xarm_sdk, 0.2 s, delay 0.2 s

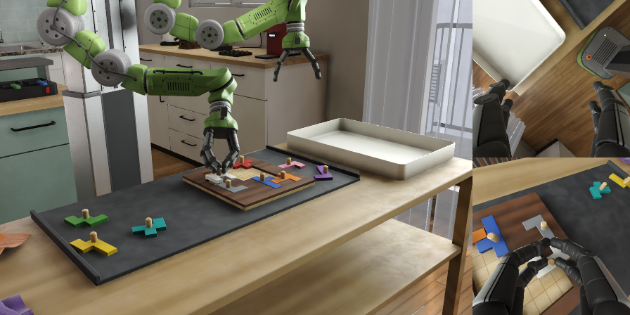R 469 -135 63, 37 -54 -76, -72 -68 13, 0, tips 18 -8 146, 18 5 146, -18 13 146, -18 -12 146. L 400 408 216, 9 -7 -99, -85 -52 -4, 126, tips 18 74 147, 18 -74 147, -18 -74 147, -18 74 147. Base. Camera 1186 -1064 484, -55 77 -32, 82 58 -2
right.set_servo_cartesian([468.7, -134.8, 63.4, 170.4, -39.8, -40.5])
right.set_gripper_position(0)
right.move_thumb(18.4, -7.7, 146.2)
right.move_index(18.4, 5.4, 145.9)
right.move_middle(-18.4, 12.8, 146.2)
right.move_ring(-18.4, -12.4, 146.2)
left.set_servo_cartesian([400.4, 408.2, 215.7, -177.6, -6.5, -58.8])
left.set_gripper_position(850)
left.move_thumb(18.4, 74.0, 146.6)
left.move_index(18.4, -74.1, 146.5)
left.move_middle(-18.4, -74.1, 146.5)
left.move_ring(-18.4, 74.1, 146.5)
base.move(0.0, 0.0, 0.0)

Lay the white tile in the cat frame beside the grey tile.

right.set_servo_cartesian([467.9, -138.9, 58.5, 177.0, -37.3, -44.7])
right.move_thumb(18.4, -4.8, 144.8)
right.move_index(18.4, 1.4, 145.1)
right.move_middle(-18.4, 8.0, 144.4)
right.move_ring(-18.4, -7.6, 144.4)
left.set_servo_cartesian([400.5, 408.4, 215.6, -177.6, -6.4, -58.8])
base.move(0.0, -0.1, 0.0)
